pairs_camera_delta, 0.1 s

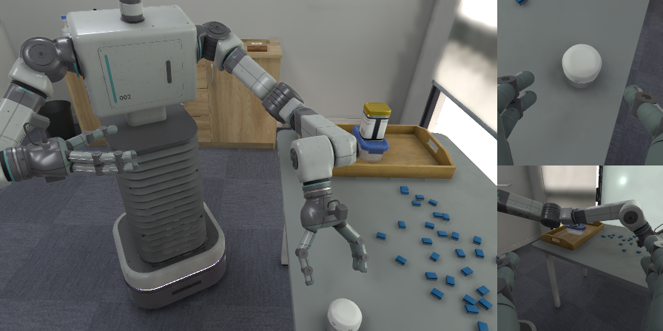R -252 -41 622, 85 -23 48, 53 46 -71, 126, tips 0 -75 146, 12 74 147, -12 74 147. L 171 209 640, 19 98 -10, -96 16 -24, 93, tips 0 56 146, 12 -55 147, -12 -55 147. Camera 1383, 1 -83 -56

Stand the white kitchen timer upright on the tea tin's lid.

R: position x=+0 y=+1 z=+0 | L: position x=+9 y=+43 z=-6 rotation rx=-3.4 ry=-0.8 rz=-2.4 grip=+1 thumb thumb_x=+0 thumb_y=+0 thumb_z=+0 index index_x=+0 index_y=+0 index_z=+0 middle middle_x=+0 middle_y=+0 middle_z=+0
